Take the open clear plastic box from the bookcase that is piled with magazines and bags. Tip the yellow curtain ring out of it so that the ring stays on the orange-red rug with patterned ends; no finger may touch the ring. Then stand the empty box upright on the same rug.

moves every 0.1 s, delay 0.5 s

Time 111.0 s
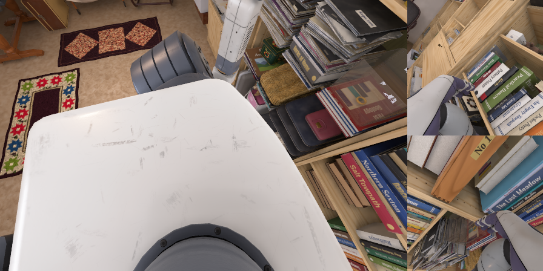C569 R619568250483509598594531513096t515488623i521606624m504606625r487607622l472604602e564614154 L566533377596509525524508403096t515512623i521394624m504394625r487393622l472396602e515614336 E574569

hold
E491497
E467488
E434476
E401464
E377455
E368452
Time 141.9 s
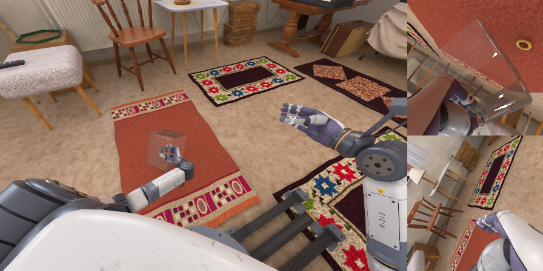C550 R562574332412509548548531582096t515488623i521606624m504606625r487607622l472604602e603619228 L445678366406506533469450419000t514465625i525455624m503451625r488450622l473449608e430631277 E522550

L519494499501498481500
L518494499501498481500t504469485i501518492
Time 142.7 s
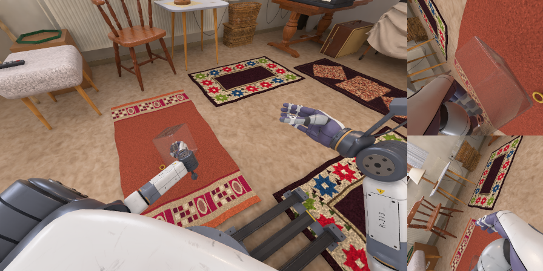C550 R562574332412509548548531582096t515488623i521606624m504606625r487607622l472604602e604619228 L462676364422556528452474416000t514462624i520450626m502450626r488450622l473449609e431633272 E522550

L517511499501498481500
L516512499501498481500
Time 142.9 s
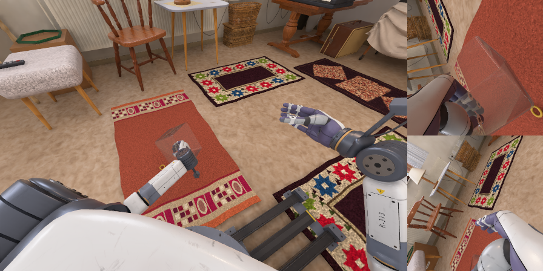C550 R562574332412509548548531582096t515488623i521606624m504606625r487607622l472604602e604619228 L467677364433569527450483415000t514462624i521450625m502451626r488451622l473448609e432633270 E522550

L516512498502498481500
L516512498502498481500
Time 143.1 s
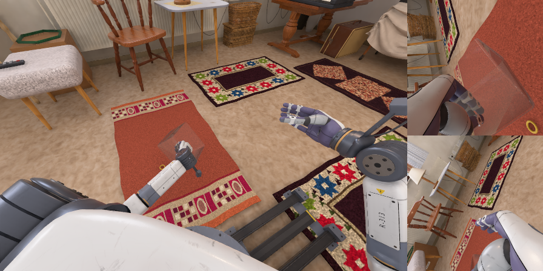C550 R562574332412509548548531582096t515488623i521606624m504606625r487607622l472604602e604619228 L470679364440576526449489415000t514462624i520449625m502451626r488451622l472448609e432634268 E522550

L517512498501498480500
L516512498501498480500
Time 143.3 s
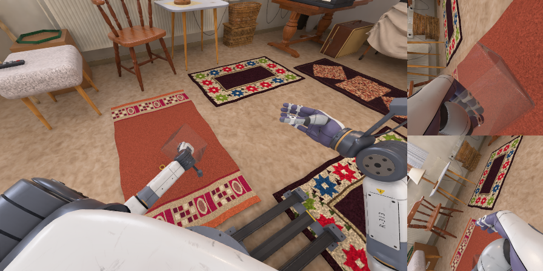C550 R562574332412509548548531582096t515488623i521606624m504606625r487607622l472604602e604619228 L474681363451583526449496414000t514462624i520449625m502451626r488451622l472448609e432634266 E522550

L515512499501498481500
L515512499501499482500
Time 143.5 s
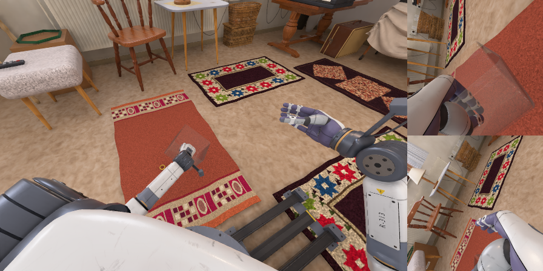C550 R562574332412509548548531582096t515488623i521606624m504606625r487607622l472604602e603619228 L477684363462589525450504413000t514462624i520449625m502451626r488451622l472448609e433634264 E522550

L513513498501499484500
L510515498501499488500
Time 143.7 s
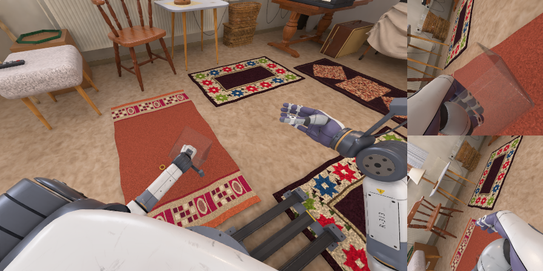C550 R562574332412509548548531582096t515488623i521606624m504606625r487607622l472604602e603619228 L482687363475593526453511413000t514462624i520449626m502451625r488451622l472448609e433635263 E522550

L507516499501499492500
L503516500i499518492m503510494r501504498l501501500
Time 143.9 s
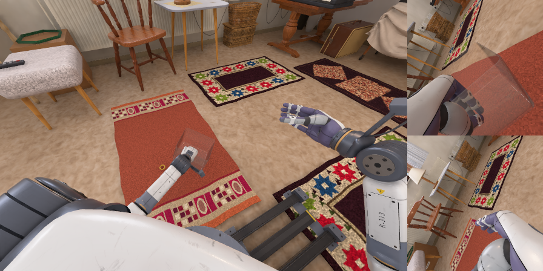C550 R562574332412509548548531582096t515488623i521606624m504606625r487607622l472604602e603619228 L485690362488596525456518412000t514462624i520449626m502451625r488451621l472448609e433635261 E522550

L501517500
L500515500501500500500
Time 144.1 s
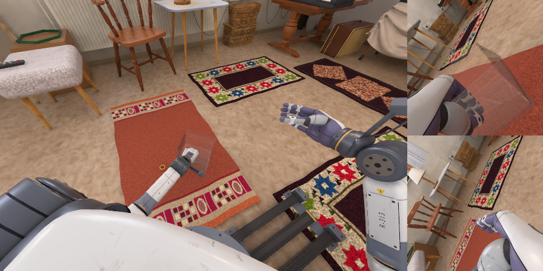C550 R562574332412509548548531582096t515488623i521606624m504606625r487607622l472604602e603619228 L489693362501597525459523412000t514462624i520449626m502451625r488452621l472448609e434635261 E522550

L500513500
L500509500
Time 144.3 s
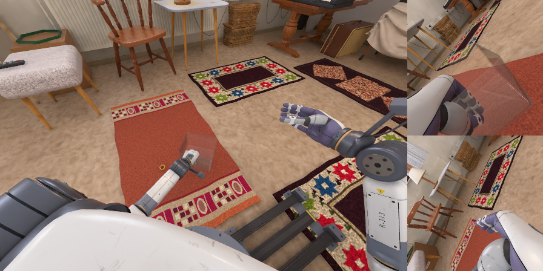C550 R562574332412509548548531582096t515488623i521606624m504606625r487607622l472604602e603619228 L491696361508596525462527411000t514462624i520449626m502451625r488452621l472448609e435635261 E522550

L500506500
Li499520492m503511494r500503498
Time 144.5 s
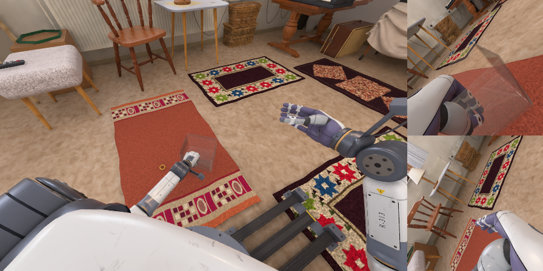C550 R562574332412509548548531582096t515488623i521606624m504606625r487607622l472604602e603619228 L492700361510596526463527411000t514461624i520448626m502451625r488452621l473449609e436635261 E522550

hold
hold
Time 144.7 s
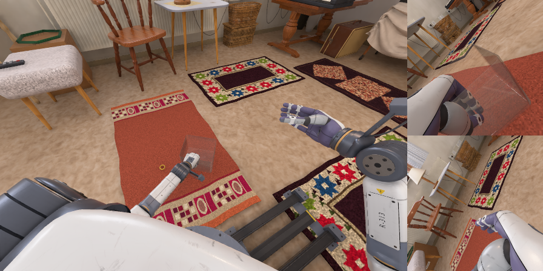C550 R562574332412509548548531582096t515488623i521606624m504606625r487607622l472604602e603619228 L492703362510596526463528411000t514461624i520448626m502451625r488452621l473449609e438636262 E522550

L500502500i498517492r501502499
L500504500
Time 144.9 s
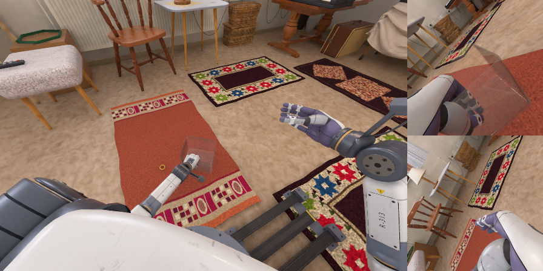C550 R562574332412509548548531582096t515488623i521606624m504606625r487607622l472604602e603619228 L492705362510596526463528411000t514461624i520448626m502451625r488452621l473449609e438636262 E522550

L500505499
L499507499i500518492
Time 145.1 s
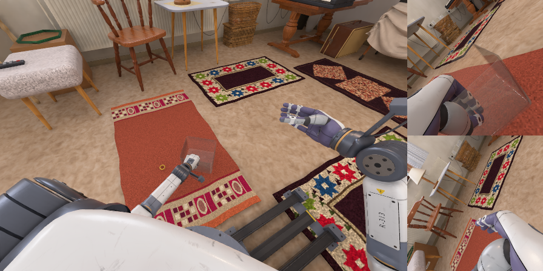C550 R562574332412509548548531582096t515488623i521606624m504606625r487607622l472604602e603619228 L492705362510596526463528411000t515462624i521449626m505451625r488452621l473449609e438636262 E522550

hold
hold
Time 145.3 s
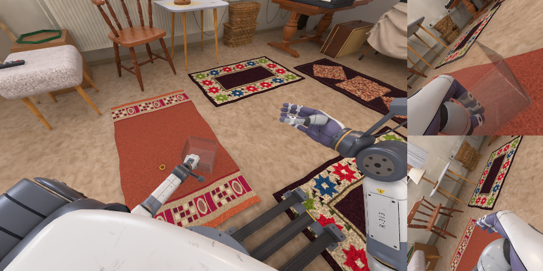C550 R562574332412509548548531582096t515488623i521606624m504606625r487607622l472604602e603619228 L492705362510596526463528411000t516462624i522449626m507451625r487452621l473449609e439636262 E522550

hold
L500505498499500500500t500484494i499509497m498507496r500501499
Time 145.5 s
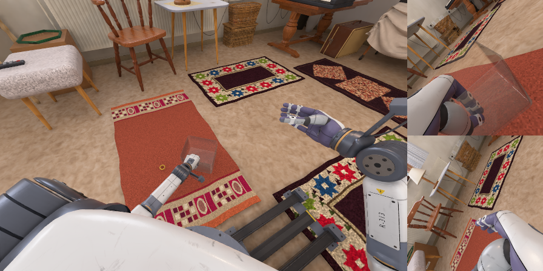C550 R562574332412509548548531582096t515488623i521606624m504606625r487607622l472604602e603620229 L492705362510596527463528412000t515462624i519449626m507451626r488452621l473449609e439636262 E522550

L500504498t499500500i499500500m500501500r500501500
Lt500502500i500498500m501498500r500498500l500498500
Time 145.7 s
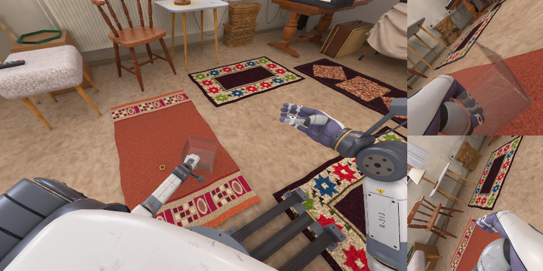C550 R562574332412509548548531582096t515488623i521606624m504606625r487607622l472604602e603620229 L492706362510596527463529412000t516461624i520449626m507451626r488452621l473449609e439636263 E522550

L499503498t500504500i500493501m502496500r500496500l500495500
L500498499t500509500i500488500m502485502r500488500l499490500
L500492499t500523499i500475497m500480500r500477501l499479501
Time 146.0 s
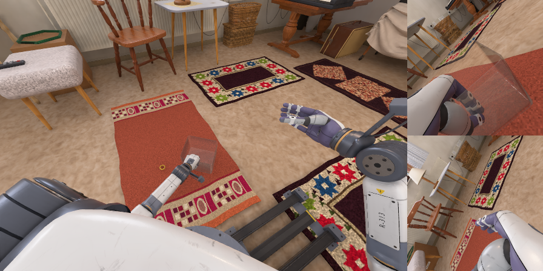C550 R562574332412509548548531582096t515488623i521606624m504606625r487607622l472604602e603620229 L492706362510596527463529412000t516462624i521449626m507451626r488452621l473449609e439636263 E522550

L500484498501500499500t500526500i500467496m499473500r500474501l499475502
L499477498502500498500t500517500i500481499m497481499l500481501
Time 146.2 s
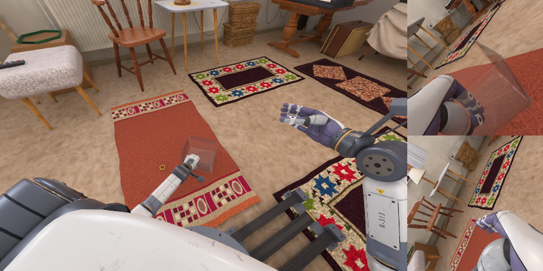C550 R562574332412509548548531582096t515488623i521606624m504606625r487607622l472604602e603620229 L492706362510596526463528412000t515463624i521448626m507450626r488451621l473449609e439636263 E522550

L499471497502501498500i500491501m498490499r500488500l501489499
L499467496503501498500m497496499r500493499l500493499
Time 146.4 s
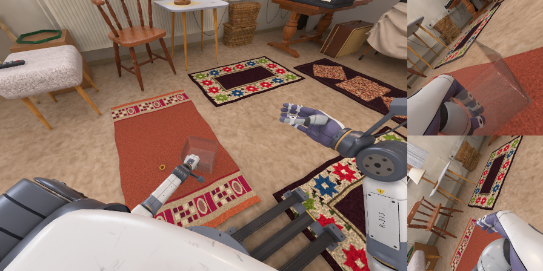C550 R562574332412509548548531582096t515488623i521606624m504606625r487607622l472604602e603619229 L492706362510596526463528411004t516466624i521446627m508447626r488448621l473446609e439636262 E522550

L499466492504501498500l500495499
L498465487505501498500
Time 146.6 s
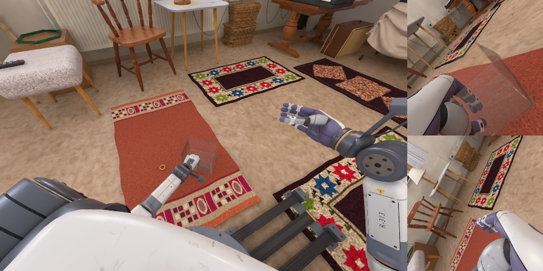C550 R562574332412509548548531582096t515488623i521606624m504606625r487607622l472604602e603619228 L492704361510596526463528411033t515479624i521431625m508432627r488433622l472432610e437636261 E522550

L497464478506500497500
L496464471507500497500
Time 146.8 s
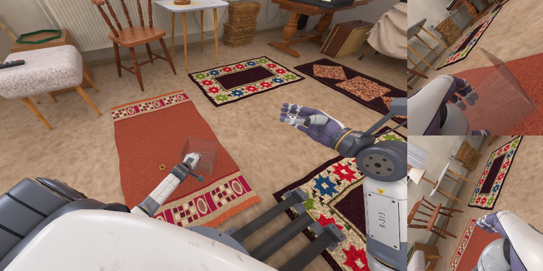C550 R562574332412509548548531582096t515488623i521606624m504606625r487607622l472604602e603619229 L492699361512595528463530412058t515490624i521416625m506418626r488421622l472419610e434635259 E522550

L496467469508500497500
L496472472508500497500
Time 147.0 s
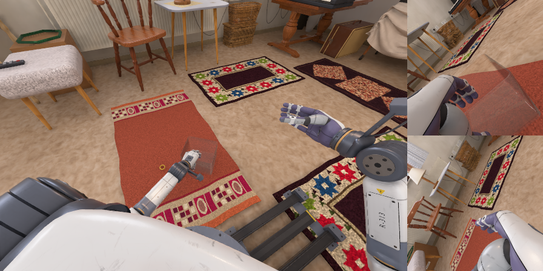C550 R562574332412509547548531582096t515488623i521606624m504606625r487607622l472604602e604619228 L492691360513595530463533413060t515491624i521415625m505416626r488416622l472415610e431635256 E522550

L497480479506500497500
L498488487503500498500
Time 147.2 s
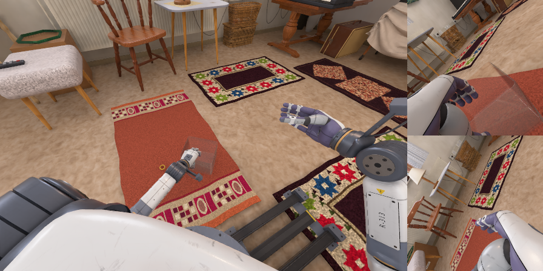C550 R562574332412509547548531582096t515488623i521606624m504606625r487607622l472604602e604619228 L491684357515593533463536415061t515491624i521415626m504416626r488415621l473414609e429634250 E522550

L499495494501500499500
hold
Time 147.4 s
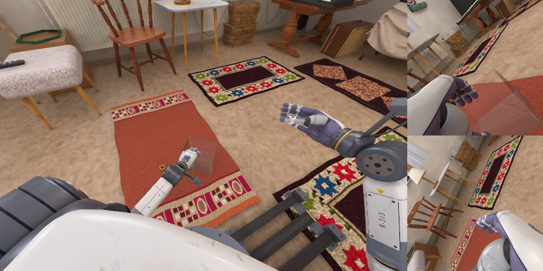C550 R562574332412509547548531582096t515488623i521606624m504606625r487607622l472604602e603619229 L490676350517591538464542417061t515491624i521415626m504416626r488415621l473413609e427632241 E522550

hold
hold
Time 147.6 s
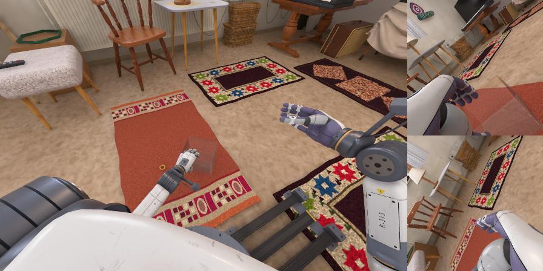C550 R562574332412509547548531582096t515488623i521606624m504606625r487607622l472604602e603619228 L489670345519588543465547419061t515491624i521415626m504416626r488415621l473413609e427631234 E522550

hold
hold
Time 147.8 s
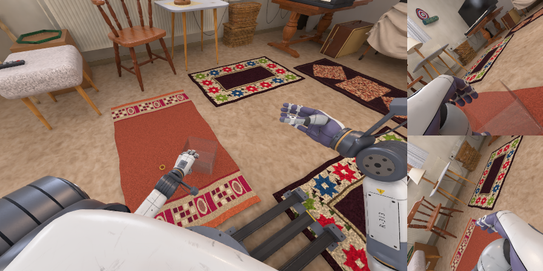C550 R562574332412509548548531582096t515488623i521606624m504606625r487607622l472604602e603619228 L489668343520587545466549420061t515491624i521415626m504416626r488415621l473413609e427630233 E522550

hold
hold
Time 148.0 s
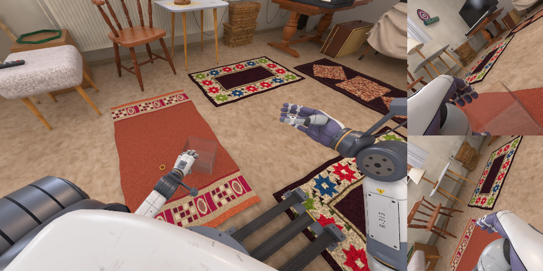C550 R562574332412509548548531582096t515488623i521606624m504606625r487607622l472604602e603619228 L489668343520587545466549420061t515491624i521415626m504416626r488415621l473413609e427630232 E522550

hold
hold
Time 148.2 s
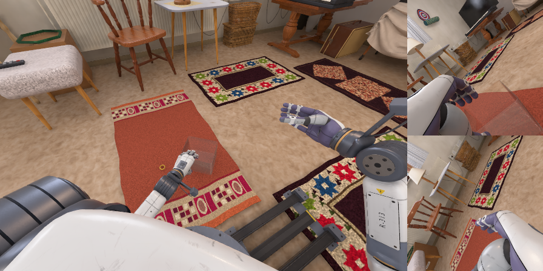C550 R562574332412509548548531582096t515488623i521606624m504606625r487607622l472604602e603619228 L489668343520587545466549420061t515491624i521415626m504416626r488415621l473413609e427630233 E522550

hold
hold
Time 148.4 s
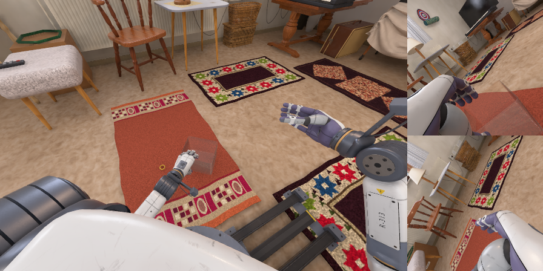C550 R562574332412509548548531582096t515488623i521606624m504606625r487607622l472604602e603619228 L489668343520587545466549420061t515491624i521415626m504416626r488415621l473413609e427630233 E522550

hold
hold
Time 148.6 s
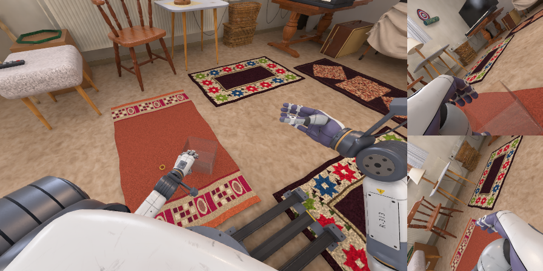C550 R562574332412509548548531582096t515488623i521606624m504606625r487607622l472604602e603619228 L489668343520587545466549420061t515491624i521415626m504416626r488415621l473413609e427630233 E522550

done
